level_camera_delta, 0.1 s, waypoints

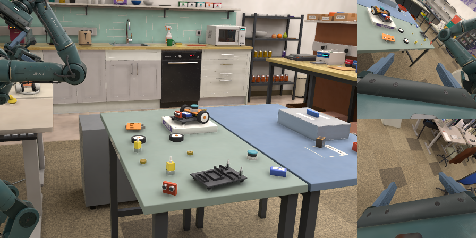R -583 71 1218, -38 61 -70, -81 -59 -7, 110. L -627 240 1728, 82 33 -47, -35 -35 -87, 110. Base. Camera 535, 1 27 96, 100 -3 0

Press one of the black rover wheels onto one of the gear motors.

R495486552477536507500 L500500500
